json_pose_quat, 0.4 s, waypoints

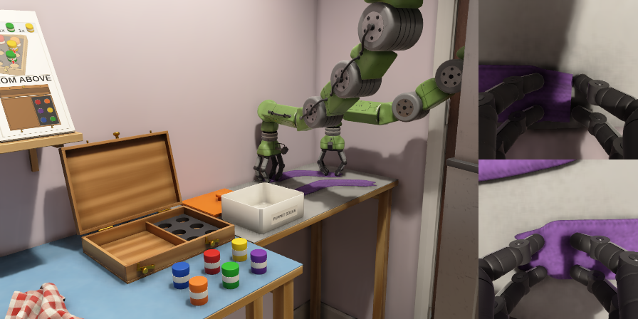R 600 -21 16, 1 0 -100, 65 76 0, 24, tips 18 -21 146, 18 19 146, -18 19 146, -18 -20 146. L 645 235 16, 4 0 -100, -26 97 -1, 29, tips 18 23 147, 18 -22 146, -18 -23 147, -18 22 147. Base. Camera -760 970 473, 89 -39 -24, -41 -91 -3
{"right": {"position": [0.600, -0.021, 0.016], "rotation": [0.003, 0.348, 0.937, 0.000], "gripper": 0.024, "thumb": [0.018, -0.021, 0.146], "index": [0.018, 0.019, 0.146], "middle": [-0.018, 0.019, 0.146], "ring": [-0.018, -0.020, 0.146]}, "left": {"position": [0.645, 0.235, 0.016], "rotation": [0.022, -0.131, 0.991, -0.001], "gripper": 0.029, "thumb": [0.018, 0.023, 0.147], "index": [0.018, -0.022, 0.146], "middle": [-0.018, -0.023, 0.147], "ring": [-0.018, 0.022, 0.147]}, "base": [0.000, 0.000, 0.000]}

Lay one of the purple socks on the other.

{"right": {"position": [0.599, -0.021, 0.008], "rotation": [0.001, 0.348, 0.937, -0.001], "gripper": 0.005, "thumb": [0.018, -0.012, 0.144], "index": [0.018, 0.007, 0.142], "middle": [-0.018, 0.006, 0.142], "ring": [-0.018, -0.008, 0.142]}, "left": {"position": [0.644, 0.235, 0.008], "rotation": [0.019, -0.131, 0.991, 0.000], "gripper": 0.030, "index": [0.018, -0.023, 0.147], "ring": [-0.018, 0.023, 0.147]}}
